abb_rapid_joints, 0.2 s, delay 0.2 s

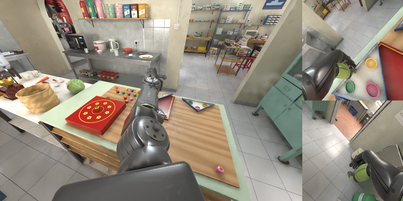R joints 100 115 -73 134 -96 80 -146, 288 -444 232, 0 0 -100, 97 -25 0, 15, tips 15 32 125, 21 62 125, 4 62 125, -12 62 122, -27 64 109. L joints 57 79 -68 7 119 -57 -36, 243 858 55, -6 -9 -99, -71 -70 11, 0, tips 15 -41 124, 20 -55 125, 3 -51 126, -12 -45 119, -28 -50 109. Torso joints 394. Base. Head 80 37. Camera 34 87 556, 14 78 -61, 98 -18 0
T_ROB_R: MoveAbsJ [99.6,115.0,-73.4,134.1,-95.7,80.3,-146.0], vmax, fine, tool0;
T_ROB_R: g_MoveTo 15.0;
T_ROB_R: Set_thumb [15.0,31.7,124.6];
T_ROB_R: Set_index [21.0,61.6,125.1];
T_ROB_R: Set_middle [4.0,62.0,125.1];
T_ROB_R: Set_ring [-12.5,62.2,121.9];
T_ROB_R: Set_little [-27.3,64.4,109.5];
T_ROB_L: MoveAbsJ [56.7,79.0,-68.5,6.7,119.4,-57.1,-35.6], vmax, fine, tool0;
T_ROB_L: g_MoveTo 0.0;
T_ROB_L: Set_thumb [15.0,-40.9,124.0];
T_ROB_L: Set_index [20.0,-55.0,125.1];
T_ROB_L: Set_middle [3.3,-50.9,125.8];
T_ROB_L: Set_ring [-11.9,-45.1,119.3];
T_ROB_L: Set_little [-28.0,-49.9,109.2];
Set_torso [393.5];
Set_base [0.0,0.0,0.0];
Set_head [79.9,37.5];

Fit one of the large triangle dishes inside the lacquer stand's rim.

T_ROB_R: MoveAbsJ [100.1,114.3,-72.2,133.6,-94.8,81.7,-146.1], vmax, fine, tool0;
T_ROB_R: g_MoveTo 14.7;
T_ROB_R: Set_index [21.0,62.3,125.3];
T_ROB_R: Set_middle [4.1,61.2,125.6];
T_ROB_R: Set_little [-27.3,64.3,109.5];
T_ROB_L: MoveAbsJ [17.5,91.8,-46.3,31.4,129.8,-48.7,-24.9], vmax, fine, tool0;
T_ROB_L: g_MoveTo 0.4;
T_ROB_L: Set_thumb [19.1,-72.1,107.9];
T_ROB_L: Set_index [20.1,-37.7,117.9];
T_ROB_L: Set_middle [4.4,-40.7,120.6];
T_ROB_L: Set_ring [-11.9,-46.0,120.0];
T_ROB_L: Set_little [-27.9,-49.9,109.2];
Set_torso [384.8];
Set_base [-0.1,0.0,0.0];
